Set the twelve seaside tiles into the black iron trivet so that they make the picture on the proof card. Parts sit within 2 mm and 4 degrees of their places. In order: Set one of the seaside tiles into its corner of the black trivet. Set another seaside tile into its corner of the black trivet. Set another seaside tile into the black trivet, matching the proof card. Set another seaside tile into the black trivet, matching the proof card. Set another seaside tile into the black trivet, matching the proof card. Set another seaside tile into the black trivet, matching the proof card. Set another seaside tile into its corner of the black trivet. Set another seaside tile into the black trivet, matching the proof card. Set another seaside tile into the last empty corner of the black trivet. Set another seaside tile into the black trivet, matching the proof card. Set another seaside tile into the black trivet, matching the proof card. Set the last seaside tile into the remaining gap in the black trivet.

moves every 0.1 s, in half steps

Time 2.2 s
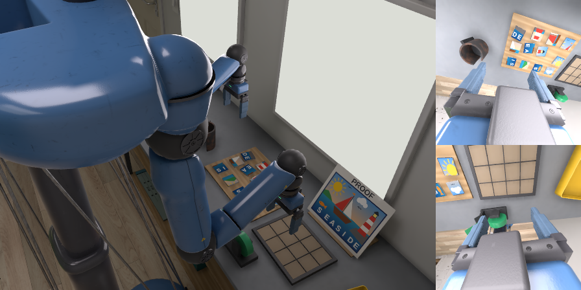C540 R551725432500600500556500417094e490689386 L519708552500600500556500417094e461674503

hold
B500503500
B500510500
B500520500
R496498505 B500529500
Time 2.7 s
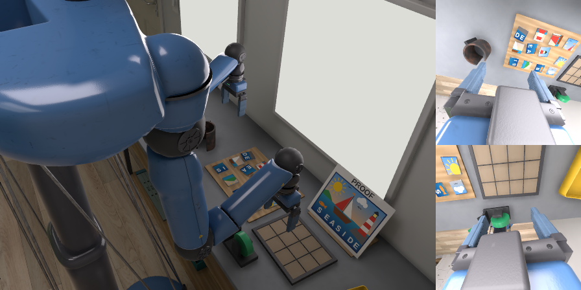C540 R549725436500600501556501417094e488689389 L517707556500600501556501417094e459674506

B500538500
B500545500
B500550500
B501554500
B501556499
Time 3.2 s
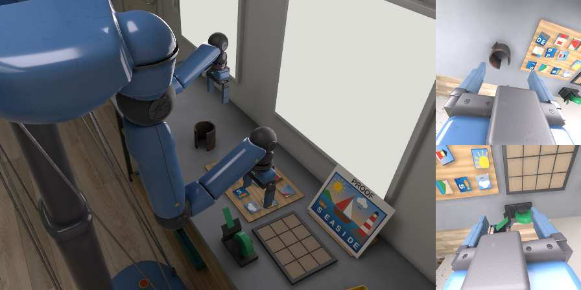C540 R533725459500600500556500417094e474689410 L501708579500600500556500417094e445674527

B500556499
B500554500
L498498499 B500551500
B500546500
B500540500
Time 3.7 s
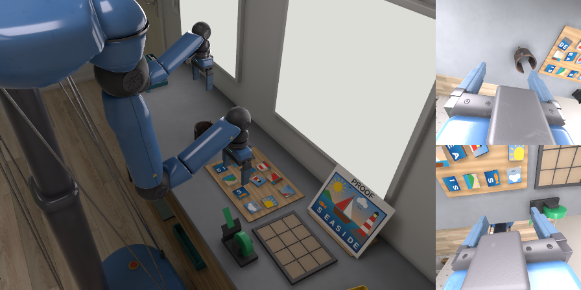C540 R517725483500600500556500417094e457689434 L485708603500600500556500417094e429674551

B500533500
B500524500
B500514500
hold
hold
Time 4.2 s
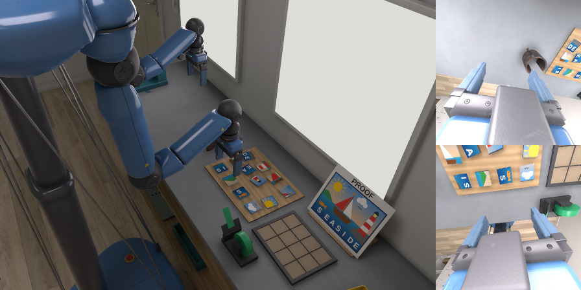C540 R512725490500600500556500417094e451689444 L480708610500600500556500417094e423674561

hold
hold
hold
hold
R500498503500500500470 L491506505 B500500500
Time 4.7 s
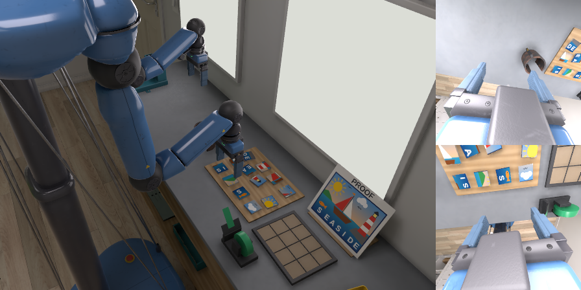C540 R513725490500600500556500417094e451689443 L480708610500600500556500417094e423674560

R506500502 L485510506
R513502500500502500500 L475518506
R518500499 L463524509502498501500
R522500501500502500500 L447532517
R522500504500504500500 L436538524500496500500
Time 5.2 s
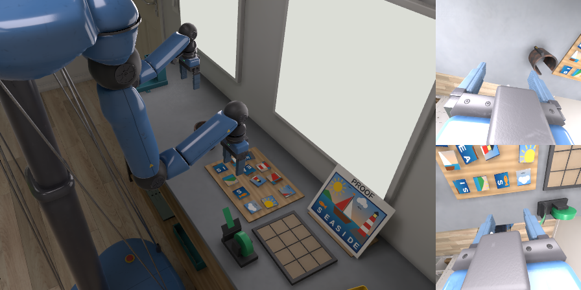C540 R517725490500600500555500416064e454688445 L470715613499600500557501418094e417678559

R522500507 L430538525
R525500507500504500500 L429534523500496500500
R526500502 L429532521500496500500
R527500501500504500500 L427532519500496500500
R527502501 L423530519500496500500
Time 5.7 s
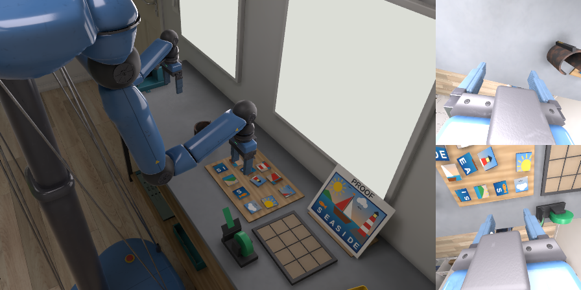C540 R524725491499600500551500414064e459687448 L450724619500600500560500420094e406682556

R526500502500502497500 L420528519502496501500
R526500502500504497500 L415526518502496501500
R526500502500504500500 L414526517500494500500
R527500501500504500500 L413524514500494500500
R527502501 L410522512502496501500
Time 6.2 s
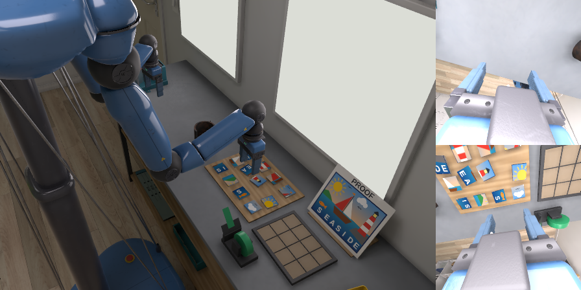C540 R532726491500600500549500413064e465686451 L427732624500600500564500423094e396685552

R527500501500502500500 L408520508502496501500
R526500500500504500500 L407518506500494500500
R527500501500504500500 L405518502500494500500
R527500501500504500500 L403518498500494500500
R527500498 L401516494500494503500
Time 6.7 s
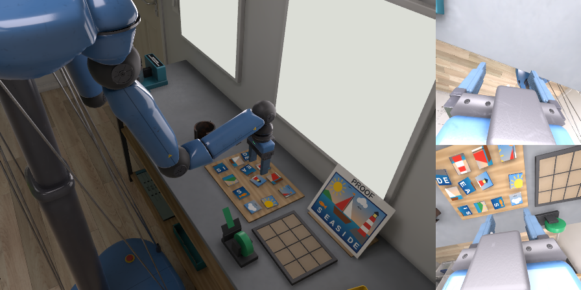C540 R539726492500600500546500411064e471684453 L400737624501600500568500427094e388687546

R527502498500502500500 L399514490500492503500
R527502498500504500500 L398514485500492500500
R527500498 L398514482500494500500
R527500498501504498500 L398512475500494503500
R528500496 L399510470500492503500
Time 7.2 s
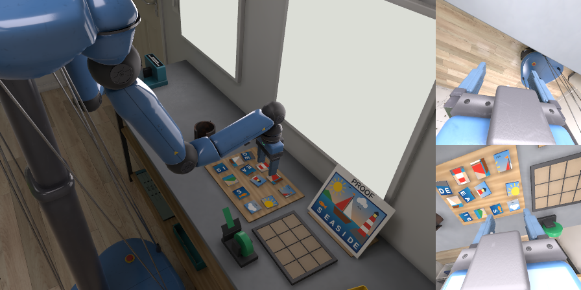C540 R547727491500600500543500410064e476682455 L372741619500600500573500431094e384688541

R524502496500504500500 L409508470
R521500499 L425506473500494500500
R516500499 L446504478
R510500500 L464504485
R506500499 L480502490500498503500
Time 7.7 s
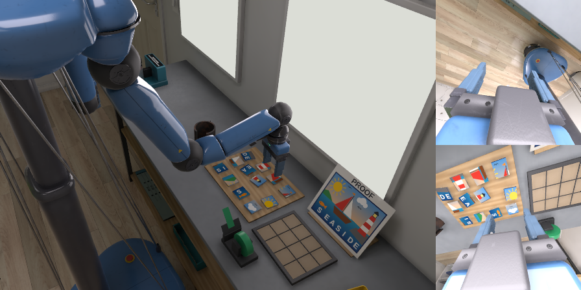C540 R551727491500600500542500409064e480680456 L356742613501600501575500434094e382688537

L491500495
L497500498
hold
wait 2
R500502500 L500502500
R500512500e500512500 L500512500e499512502
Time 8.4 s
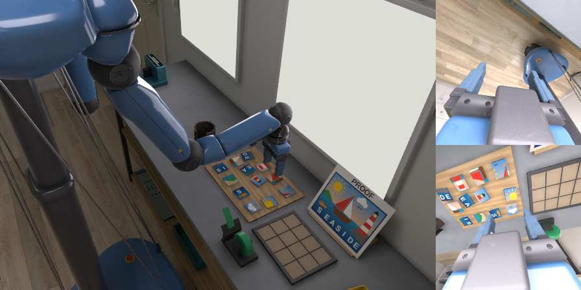C540 R551727491500600500542500409064e480680456 L356742613500600501576501434094e382689537

R500526500e500528500 L500526500e499528502
R500538500e500540500 L500538500e499540502
R500548500e500542500 L500548500e499542502
R500550500e498542499 L500550500e499542502
R500544500e500542500 L500544500e499540502
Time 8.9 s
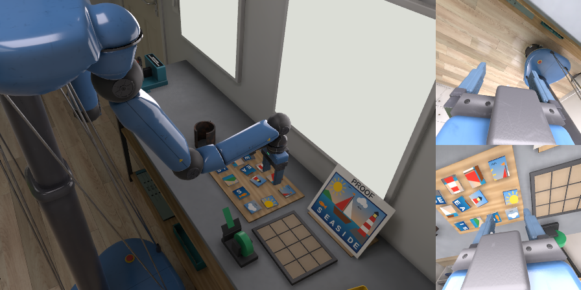C540 R551738491500600500542500409064e480690456 L356754613500600500576500434094e382698537

R500540500e500540500 L500540500500500500500e499540502
R500538500e500540500 L500538500e499540502
R500538500e500540500 L500538500e500540500
R500540500e500540500 L500540500e500540500
R500538500e500540500 L500538500e500540500
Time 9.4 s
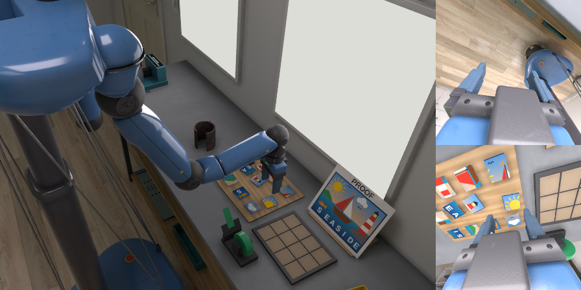C540 R551749491500600500542500409064e480701456 L356765613500600500576500434094e382709537

R500538500e500540500 L500538500e500540500
R500538500e500540500 L500540500e500540500
R500538500e500540500 L500538500e500540500
R500530500e502540501 L500530500e500540500
R500516500e502530501 L500516500e499530502
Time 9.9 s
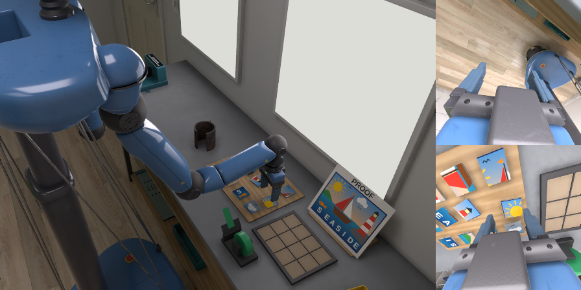C540 R551760491500600500542500409064e480712456 L356775613500600500576500434094e382721537

hold
hold
hold
R498502499
hold
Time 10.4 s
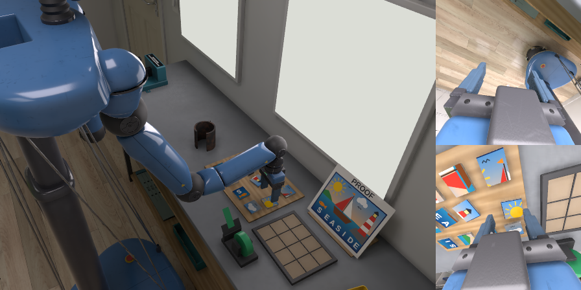C540 R551760491500600500542500409064e480714456 L356776613500600501576501434094e382722537

R502512494
R505534486
R507542485
R505528491
R500514497
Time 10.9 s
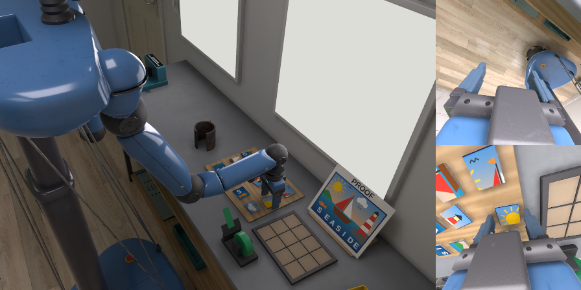C540 R552767488500600500542500409064e480714455 L356776613500600500576501434094e382722537

R500512500
R500510500
R500504500
hold
R500500500500500500497
hold
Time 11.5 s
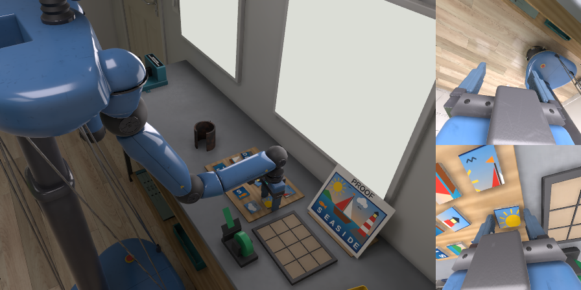C540 R552769488500600500542500409064e480714455 L356776613500600500576501434094e382722537

hold
hold
R500500500500500500497
hold
R500498500500500500497
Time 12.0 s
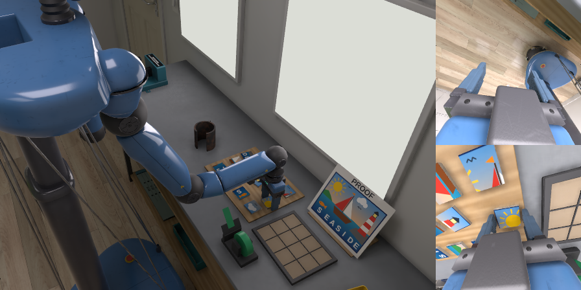C540 R552769488500600500542500409058e480714455 L356776613500600500576500434094e382722537

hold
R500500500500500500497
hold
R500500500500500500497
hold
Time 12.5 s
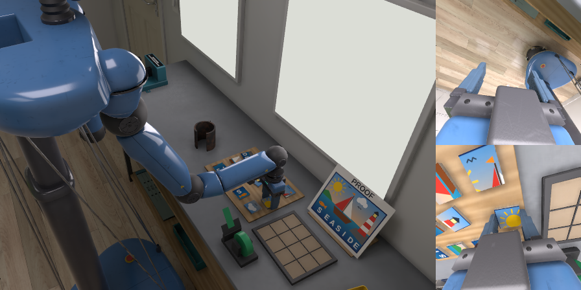C540 R552769488500600500542500409050e480714455 L356776613500600500576500434094e382722537

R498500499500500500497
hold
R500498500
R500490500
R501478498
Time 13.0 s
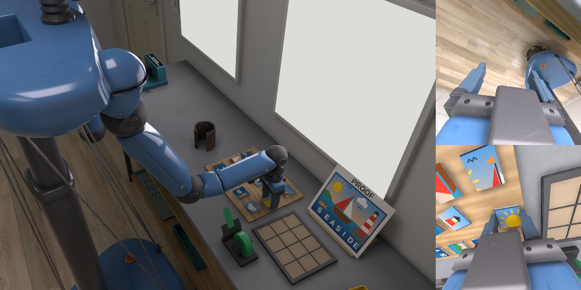C540 R552768488500600500542500409049e480714455 L356776613500600500576501434094e382722537

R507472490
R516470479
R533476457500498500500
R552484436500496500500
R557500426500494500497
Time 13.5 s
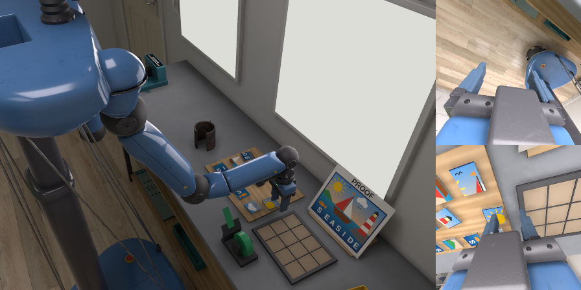C540 R561762477500600501544501410047e485713453 L356776613500600500576500434094e382722537

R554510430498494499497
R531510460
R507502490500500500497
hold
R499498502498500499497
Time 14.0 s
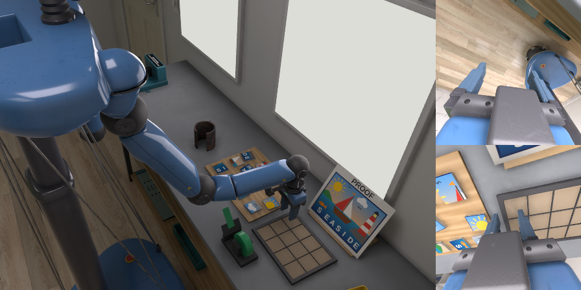C540 R566763470500600500546500411038e489711450 L356776613500600500576500434094e382722537

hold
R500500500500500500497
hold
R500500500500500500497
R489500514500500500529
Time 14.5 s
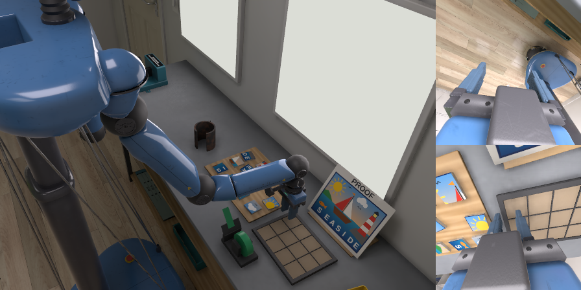C540 R566763470500600500546500411032e489711450 L356776613500600500576501434094e382722537

R468500541500502500500
R451502561500504500500
R443502570500504500500
R452502559
R472502534500502500500
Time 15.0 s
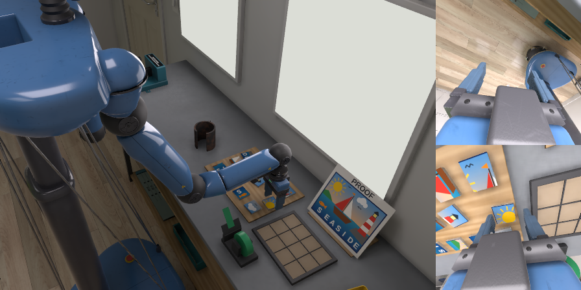C540 R554764486500600499543499410064e482714454 L356776613500600500576500434094e382722537

R489500514
hold
R500500500
hold
hold
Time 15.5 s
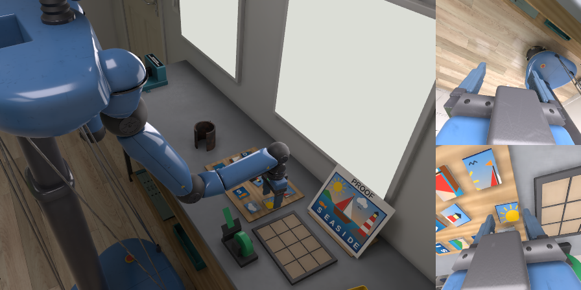C540 R553764487500600500543500410064e481714455 L356776613500600500576501434094e382722537

hold
R500508500
R499516502
R499516502502502501500
R500512500
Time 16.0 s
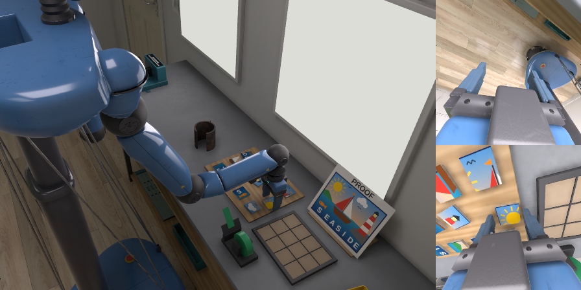C540 R553767487500600500542500409064e481714455 L356776613500600500576501434094e382722537

R500510500
R500510500
R500508500
hold
hold
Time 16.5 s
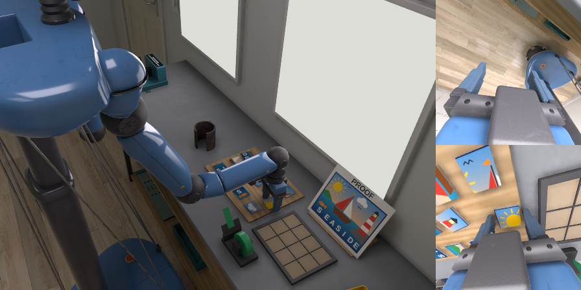C540 R553769487500600500542500409064e481714454 L356776613500600500576501434094e382722537

R500498500498500499497
hold
hold
hold
R500500500502500501497
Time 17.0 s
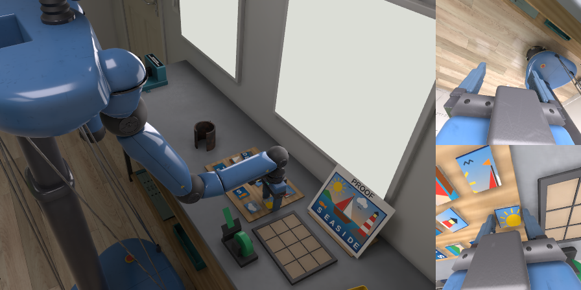C540 R553769487500600500542500409059e480714455 L356776613500600500576500434094e382722537

R500500500502500501497
R500500500500500500497
R498500499500500500497
R498500499500500500497
R500498500500500500497
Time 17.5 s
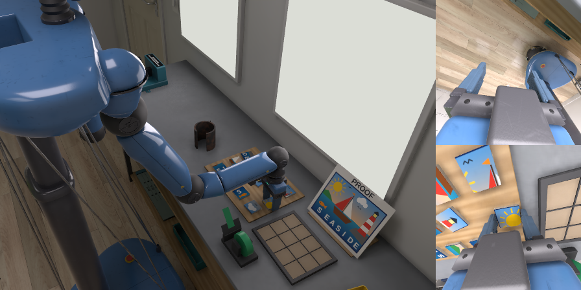C540 R553769487500600500542500409052e480714454 L356776613500600500576500434094e382722537

R500498500500500500497
R500500500500500500497
R500500500500500500497
hold
R500498500
R500488500500500500497
R501478498
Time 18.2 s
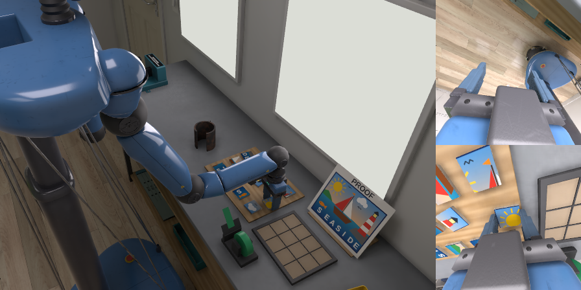C540 R553768487500600500542500409049e481714454 L356776613500600500576501434094e382722537

R507474490
R517474478500498500500
R534476456500496500500
R550484438500496500500
R555500432500496500500
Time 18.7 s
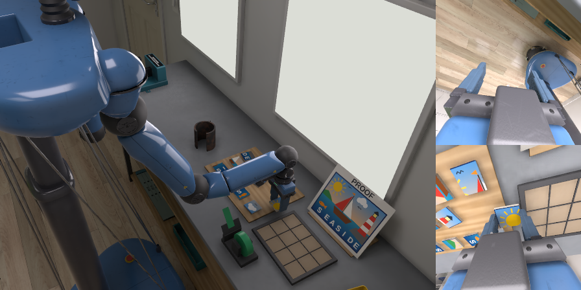C540 R560762478500600500544500410049e485712452 L356776613500600500576500434094e382722537

R553512435500496500500
R539514449498496499500
R526512467
R512508484
R505504494
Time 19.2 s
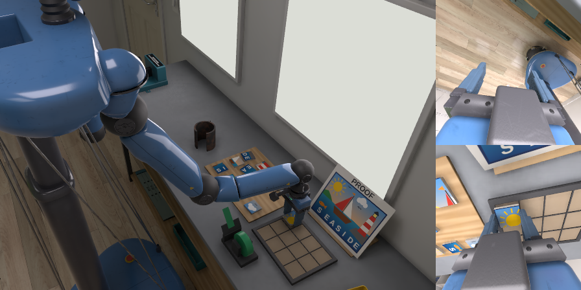C540 R570765466500600500546500411049e492709449 L356776613500600500576501434094e382722537

R501502498
hold
hold
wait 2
R499506502
R499510502
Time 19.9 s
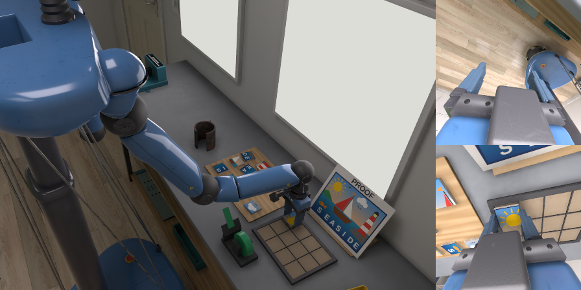C540 R570766466500600500546500411049e492709449 L356776613500600500576500434094e382722537

R499512502
R500510500500498500508
hold
hold
hold
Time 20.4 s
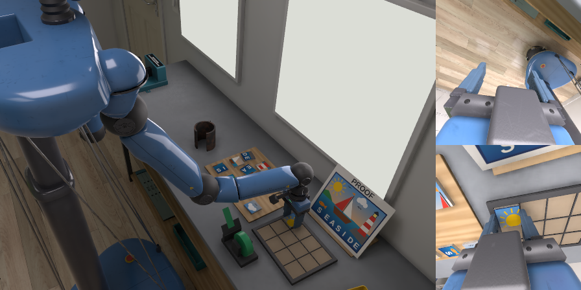C540 R570768466500600500547500412049e492709449 L356776613500600500576501434094e382722537

hold
hold
R499498502500500500507
R495492506
R492484514500498500500
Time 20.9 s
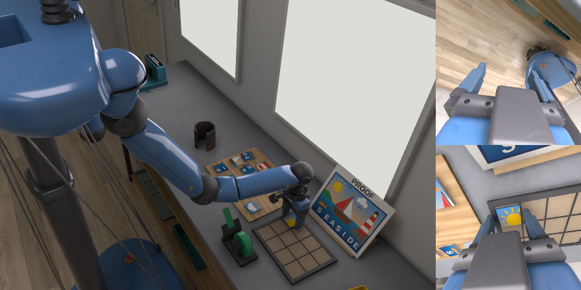C540 R570767467500600500547500412064e492709449 L356776613500600500576501434094e382722537

R485478529500496500500
R477478543500494500500
R468482561500492500500
R461486573502492501500
R458490581502490501500
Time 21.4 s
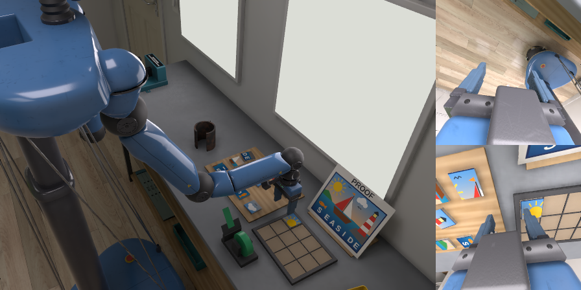C540 R563762480500600500552500415064e488711454 L356776613500600500576501434094e382722537

R455494584500490500500
R456496587500490500500
R454500586500490500500
R458504581500490500500
R461506573502490501500
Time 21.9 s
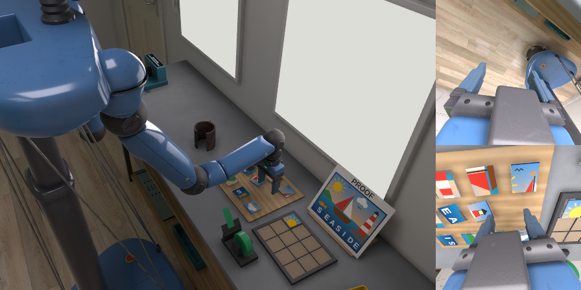C540 R550762504500600499560499420064e483711462 L356776613500600500576501434094e382722537

R468510561502492501500
R475514549502494501500
R482514534500494500500
R489512521501494498500
R494508511
